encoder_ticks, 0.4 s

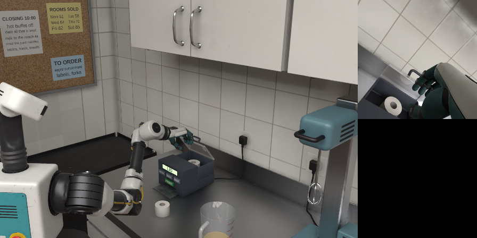R joints 53 10 79 -33 -73 34, 665 -422 205, 35 -35 -87, 61 -61 50, 25, tips 15 27 124, 21 67 126, 4 67 125, -13 68 122, -27 70 110. Torso joints 326. Camera -867 -512 840, 95 7 -32, 7 -100 0
2648,2157,2941,1675,1213,2429,25,15,27,124,21,67,126,4,67,125,-13,68,122,-27,70,110,326

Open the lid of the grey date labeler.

2674,2183,2826,1684,1298,2472,45,15,16,124,21,77,126,4,77,125,-13,76,122,-27,79,109,326
